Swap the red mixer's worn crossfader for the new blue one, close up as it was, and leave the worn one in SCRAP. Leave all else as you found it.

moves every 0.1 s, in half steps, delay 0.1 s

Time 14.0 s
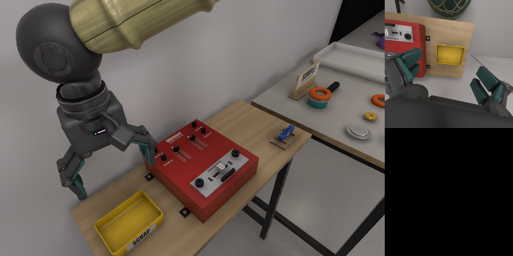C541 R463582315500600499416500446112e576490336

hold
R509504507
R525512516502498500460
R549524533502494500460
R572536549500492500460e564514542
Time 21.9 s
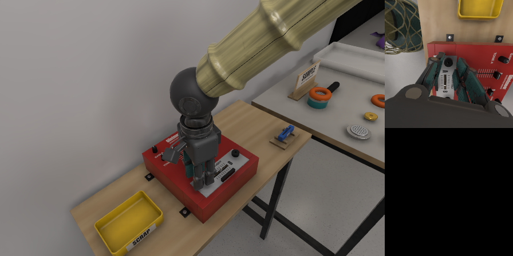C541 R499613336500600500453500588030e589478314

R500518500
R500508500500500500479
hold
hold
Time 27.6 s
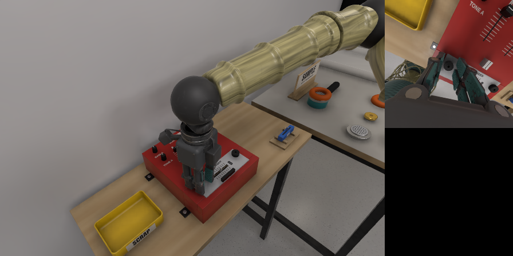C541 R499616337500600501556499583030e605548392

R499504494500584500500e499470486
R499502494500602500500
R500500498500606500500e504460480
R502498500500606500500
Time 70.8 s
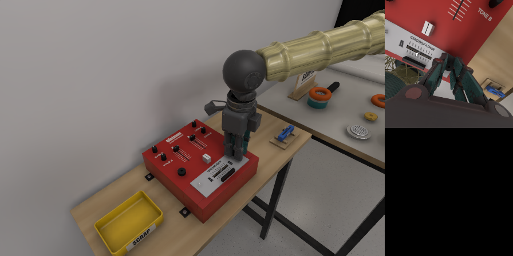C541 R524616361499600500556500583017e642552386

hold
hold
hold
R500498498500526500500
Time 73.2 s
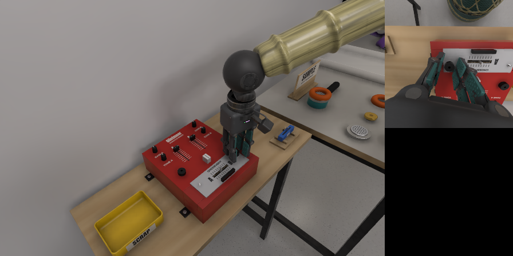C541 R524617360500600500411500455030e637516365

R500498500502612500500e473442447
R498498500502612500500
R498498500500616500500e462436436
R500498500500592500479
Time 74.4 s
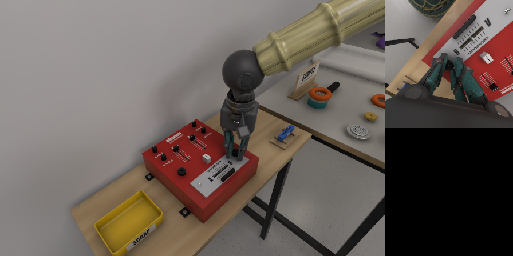C541 R524617361500600500402500522019e631504354

R502500496498386500500e529564555
R502500496498388498500
R502500496498390498500e520558544
R502500496498390500500
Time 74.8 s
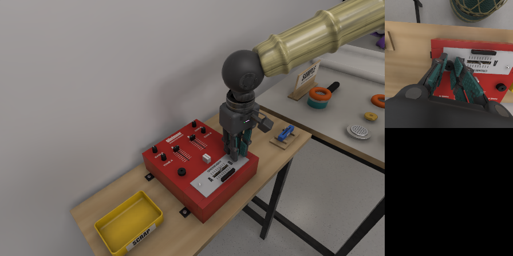C541 R524616361500600500419500442019e637517365

R504500496498390500500e515552536
R504500496500392498500
R504500498500392498500e509546529
R504500498500392498500
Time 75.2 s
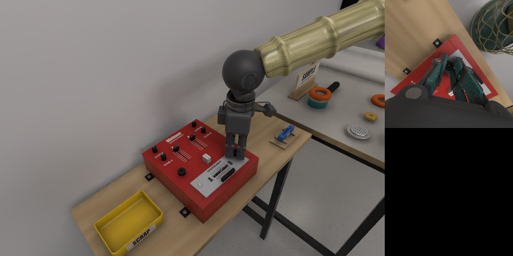C541 R524616360500600500487500401018e640527373

R504500498500390498500e508542525
R504500498500392498500
R504500498500392498500e506538523
R504500498500392498500
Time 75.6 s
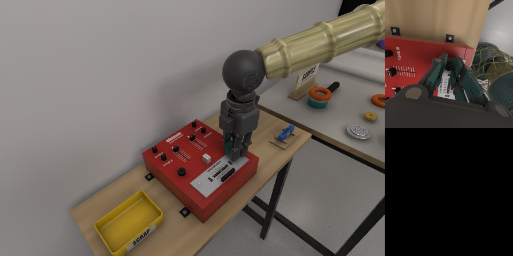C541 R524616360500600500563501422018e641536378

R504500498500392498500e504534518
R504500498500394498500
R504500498498394498500e502532516
R502500498500396498500
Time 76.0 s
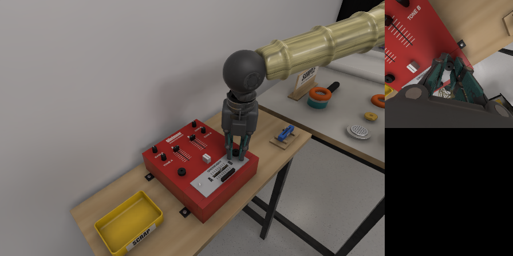C541 R524616360500600500600500491018e642543382

R502500498500396500500e501530514
R502498498500398500500
R502498498500402498500e499526512
R502498498500404498500
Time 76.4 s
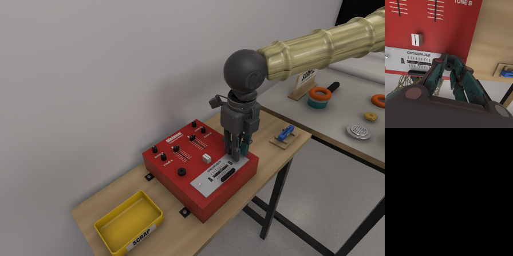C541 R524616361499600500578500563018e642549385

R502498498498404498500e499526512
R502498498498432500500
R500498498500470500500
hold
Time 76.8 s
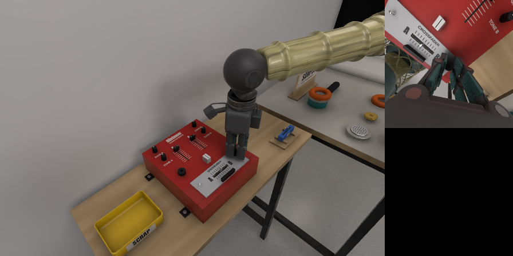C541 R525616361500600500534500594018e642554387

hold
R500490500
R495484506
R477486528
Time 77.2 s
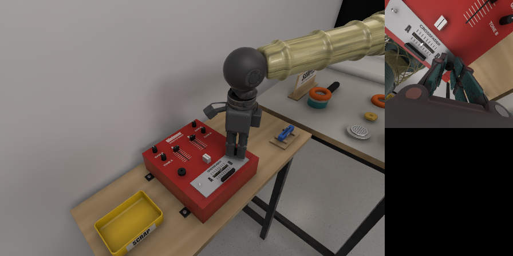C541 R525614361500600500530500595018e642554387

R461496551e469502511
R459504554e465506513
R466506545e471502509
R479512526e483506506
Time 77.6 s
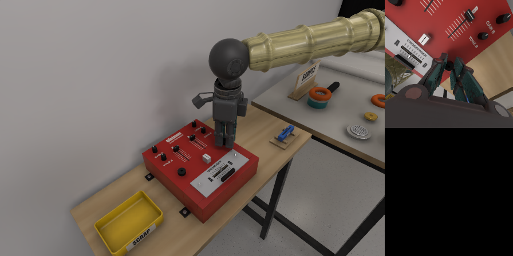C541 R518614369500600499530501595018e636554389

R491520509
R500520500
R500510498500500500512
hold
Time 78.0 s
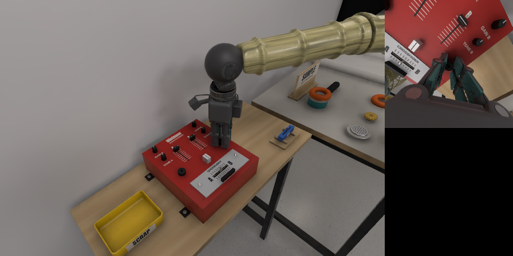C541 R515617373500600500530500595019e634555390

hold
hold
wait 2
R500484500
R500470498500504500490
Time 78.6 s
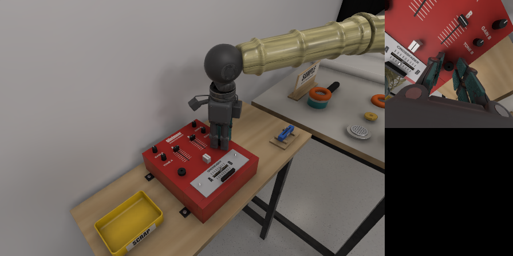C541 R515618373500600500530500595031e634555390

R499470488500520500500
R500480478500540500500e499482494
R501490466500564500500e499478492
R502496458500582500500e497468488
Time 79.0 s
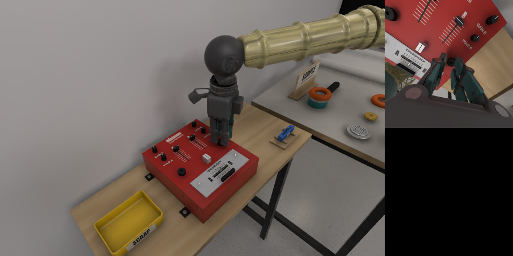C541 R515612371500600500545500589020e634552389

R502500454500590500500e496464484
R502500452500592500500e496462482
R504500452500594500500e494460481
R502498454500596500500e492458481
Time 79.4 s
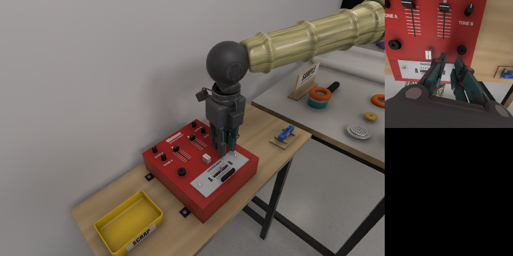C541 R516612362500600500586500551021e633544385

R502498452500596500500e490456477
R502500452500596500500e490452473
R502500452498594500500e489450471
R502498458498586500500e490454473
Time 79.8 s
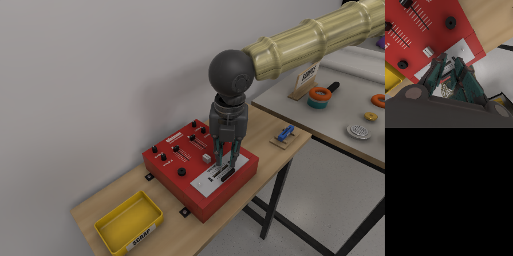C541 R517612350500600501596500473020e631534380

R501498464500570500500e490462477
R500498478500546500500
R501500490
hold
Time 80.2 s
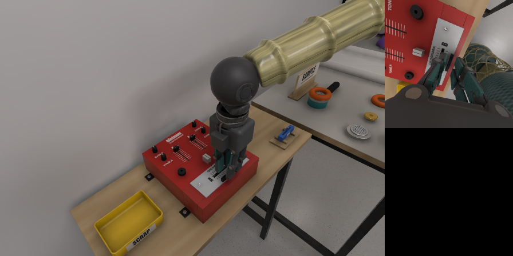C541 R517612343500600501570500428021e629526375

R500500500500500500500
hold
hold
hold
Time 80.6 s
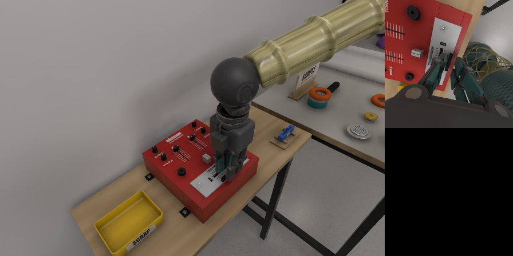C541 R517612343500600500569500427021e629525375

R498508498500502500500
R498516498
R498520498
R500522500
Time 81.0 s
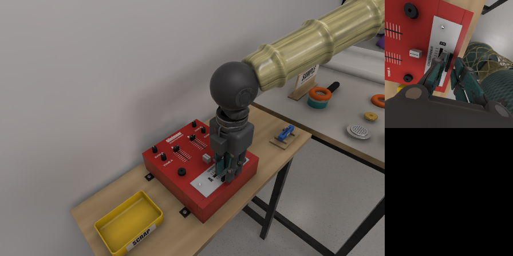C541 R517614342500600500568500427021e628525375

R500514500
hold
hold
R498500500500500500479
hold
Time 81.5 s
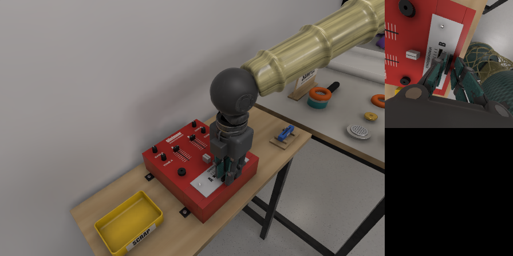C541 R517616342500600500568500427020e628526376

hold
hold
hold
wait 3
R500490498
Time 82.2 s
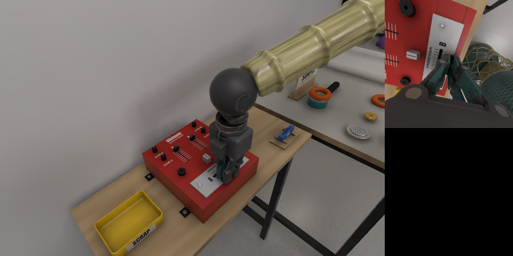C541 R517617342500600500568500427007e627526376

R500478498
R500464500
R502458504e517496494
R514468523
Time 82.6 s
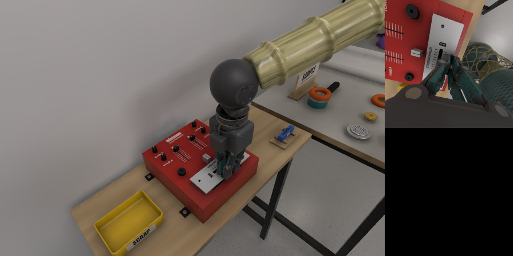C541 R517611342500600500568500427007e629525374

R526486549
R541496576
R552498593e578552507
R557500600e578558507
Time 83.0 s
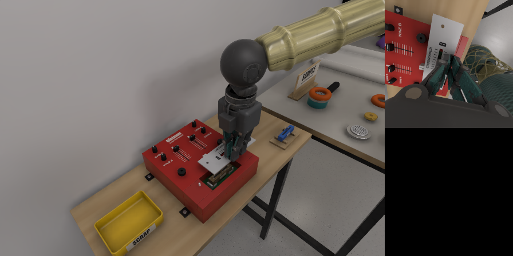C541 R524608355500600500568500427007e639529374

R557500604
R557500604
R555498602
R555498600e551544497
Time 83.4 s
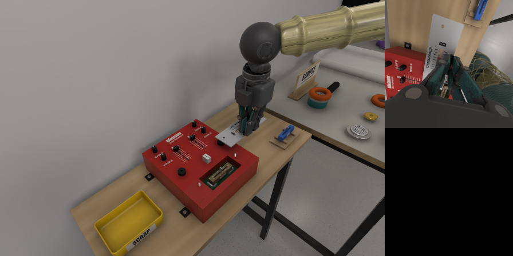C541 R536608378500600499568500427007e655541375

R550502591e542542498
R536516566
R519530536
R505548514502500500500
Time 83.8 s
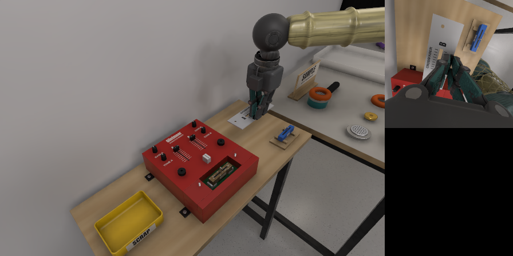C541 R546611395500600499568500427007e664549374

R500564502
R500572498e499528514
R500568500
R500560500
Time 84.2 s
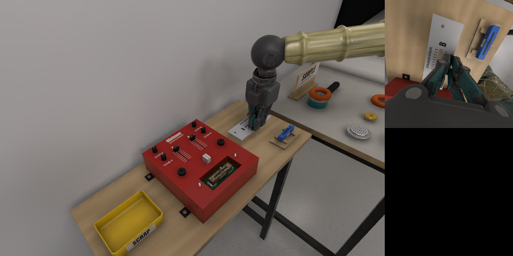C541 R546623396500600500568500427007e664554376

R500548498
R498530498
R498514498
R500506498
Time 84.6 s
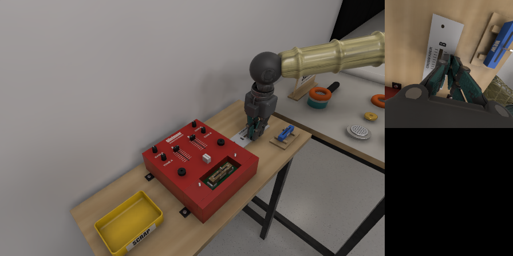C541 R546634396500600500568500427007e664557378

R500502500500500500512
R500500500
hold
hold
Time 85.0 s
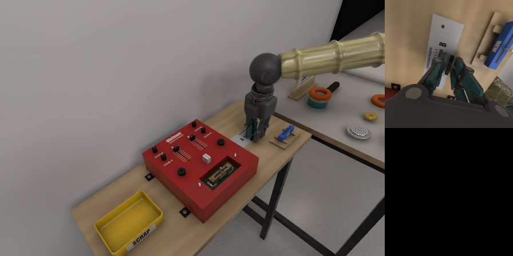C541 R546634396500600500568500427020e664557378

hold
hold
R498484500
R498464498
R498438498e505486490
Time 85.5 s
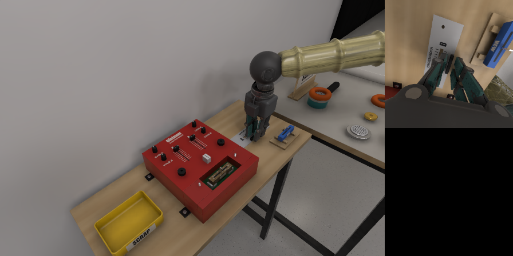C541 R546633396500600500568500427020e664557378

R498420498e503480488
R495418493e499474490
R488426483e491468491
R470450455e474464498
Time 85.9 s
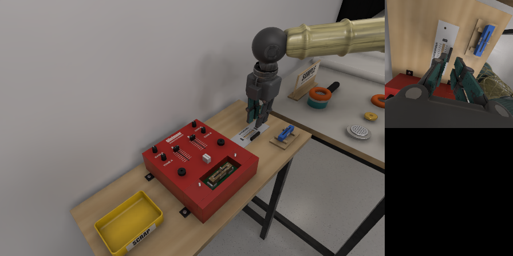C541 R546616395500600500568500427020e664553376

R450474429e457460504
R438492412e443456507
R433498405e433452508
R433500401e427450505
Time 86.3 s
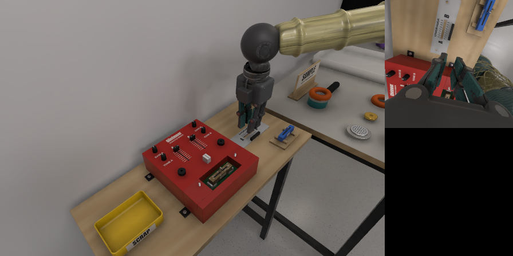C541 R536611382500600500568500427020e656544376

R433502401e421450505
R431502401e415454504
R433504403e414454500
R445512421e424466499
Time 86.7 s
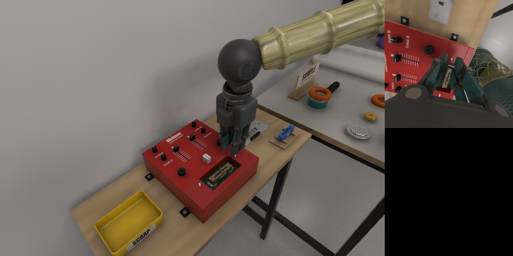C541 R522610360500600501568500427020e639532377

R459516440e440478502
R477512468
hold
hold
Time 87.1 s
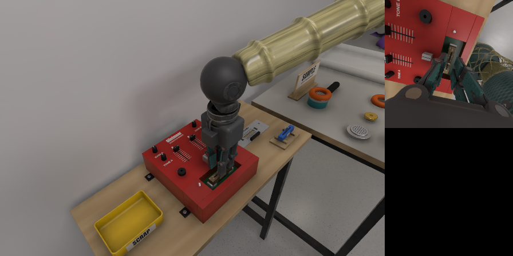C541 R513613347500600501568500427020e625526376

R500500500
hold
hold
hold
R500508500
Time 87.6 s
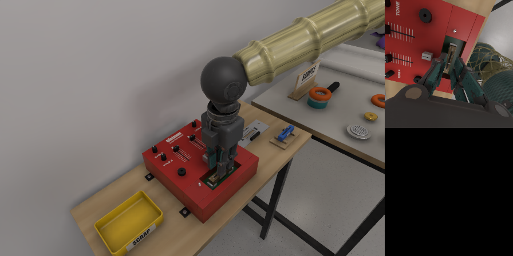C541 R513613347500600500568500427020e626526377

R500516498
R500528498
R500536500
R500530500
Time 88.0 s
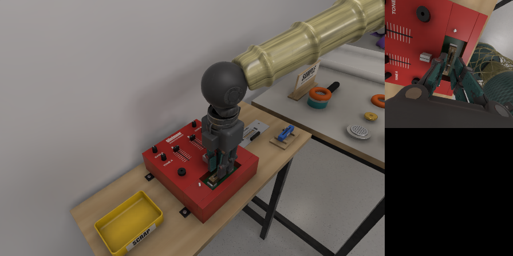C541 R513617347500600500568500427020e625527377

R500516500
R498506498
hold
hold
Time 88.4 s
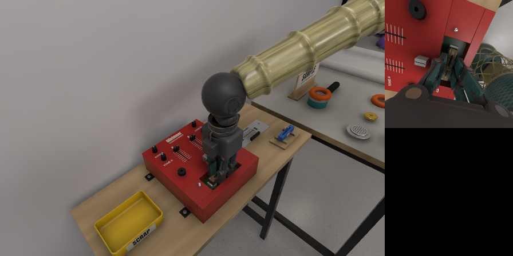C541 R513621347500600500568500427020e623528378

R500498500500500500488
hold
hold
hold
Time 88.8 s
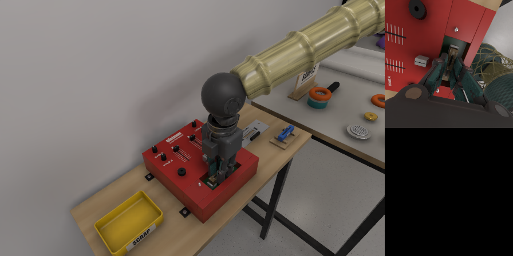C541 R512621347500600500568500427016e623528378

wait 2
R500494498
R500486498e506502499
R500468498e511498495
R500450498
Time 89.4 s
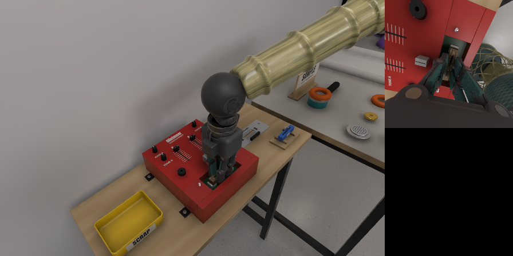C541 R513621347500600500568500427015e623528378

R496444498
R485456493
R456472482
R427490467e414476496
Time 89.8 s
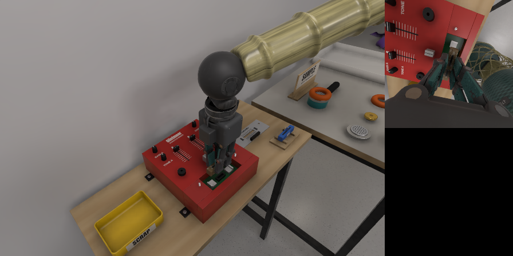C541 R510609346500600500568500427015e625525375

R403500459e388476498
R396502454e378476491
R394502452e379480485
R390500452e381486479
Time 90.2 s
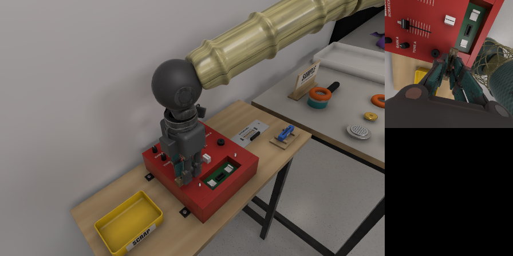C541 R492609338501600500568499427015e602519374

R390500454e384490475
R392502454e386496473
R400502454e396500472
R411506460e408504473
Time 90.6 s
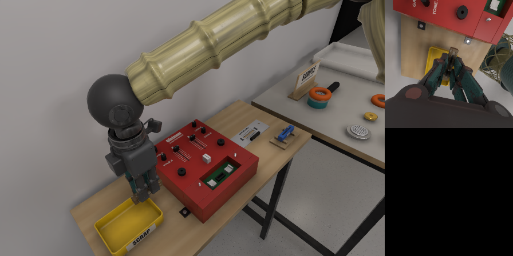C541 R466609326501600500568499427015e576516368

R440524474e435510484
R471542489e460514496
R492548497e477516506
R500542500e485516507
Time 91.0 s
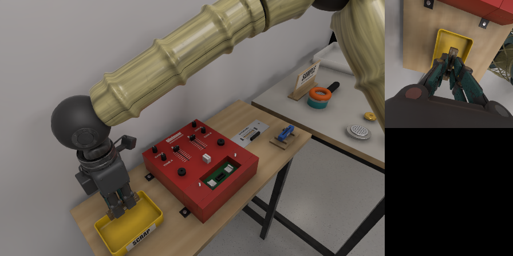C541 R455616321500600500568499427015e560518364

R500526502e494510503
R500508500e498504502
R500500500502500500500e498500500
hold
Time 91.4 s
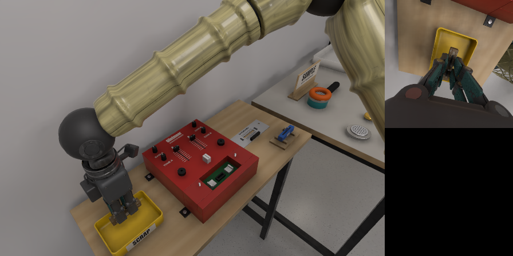C541 R455620321500600500568500427015e558520365

hold
hold
hold
R503510494
R503524490
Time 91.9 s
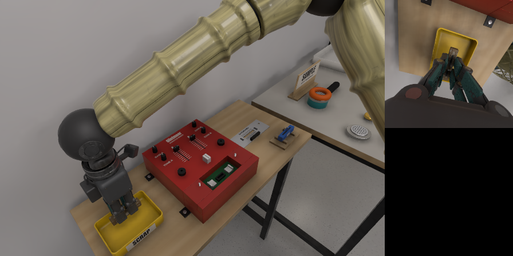C541 R455620321500600500568500427015e558520365

R503538494
R502546498
R500540500
R500526500e491514507
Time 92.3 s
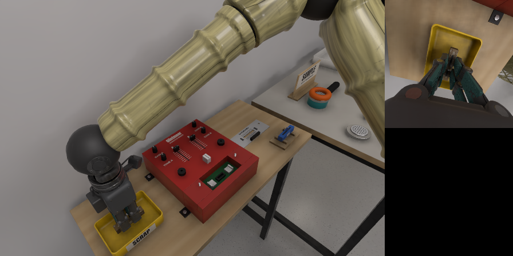C541 R455629320500600500568500427015e556522365

R500512500
R500504500500500500515
hold
hold
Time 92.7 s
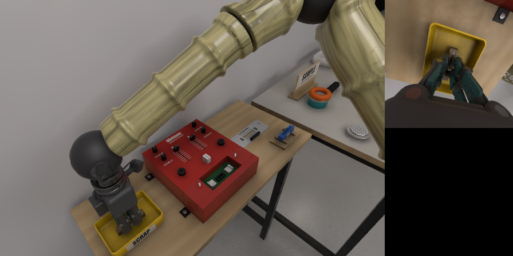C541 R455632320500600500568500427022e554524366

hold
hold
hold
R500484500
R500464500
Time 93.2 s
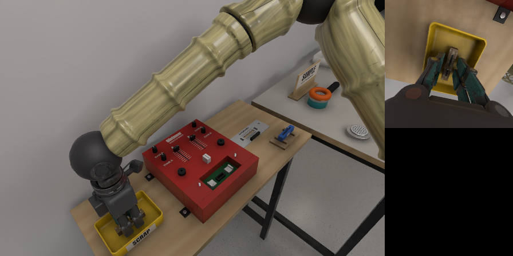C541 R455632320500600500568500427030e554524366

R500438498
R502422500e529476495
R513424507e540480502
R532440521
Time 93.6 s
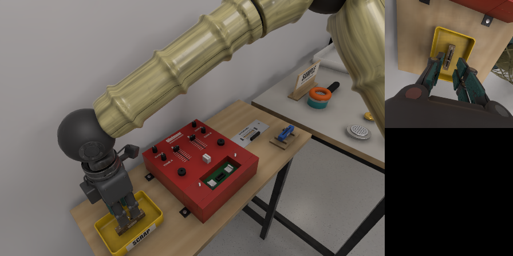C541 R456617320500600500568500427030e559519364

R561466538
R584486552e598500531
R597496559e609512538
R601500562e613514535
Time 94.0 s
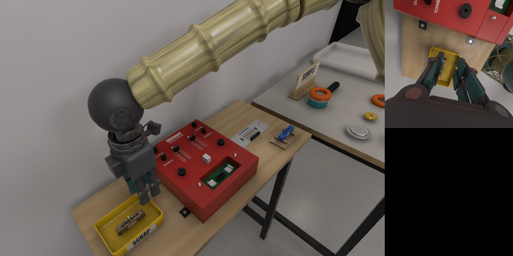C541 R468611327500600501568501427030e575517368

R601500562498498498500e616516527
R601500562e616520523
R601500562e619524519
R601500562e619528513
